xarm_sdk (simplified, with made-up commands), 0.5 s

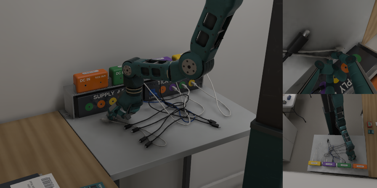R 518 29 831, 61 10 -79, 78 12 62, 21, tips 0 30 107, 12 7 153, -11 6 152. Base. Camera -411 1004 1563, 57 -70 -43, -77 -63 0
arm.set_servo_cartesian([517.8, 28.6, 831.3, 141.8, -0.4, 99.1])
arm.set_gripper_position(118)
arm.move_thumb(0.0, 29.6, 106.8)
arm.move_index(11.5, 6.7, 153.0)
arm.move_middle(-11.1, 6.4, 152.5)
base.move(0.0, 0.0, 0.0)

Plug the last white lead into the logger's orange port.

arm.set_servo_cartesian([472.9, 8.5, 876.9, 141.2, -0.1, 93.0])
arm.set_gripper_position(34)
arm.move_thumb(0.0, 29.6, 106.0)
arm.move_index(-4.1, -3.1, 143.3)
arm.move_middle(4.4, -1.6, 143.5)
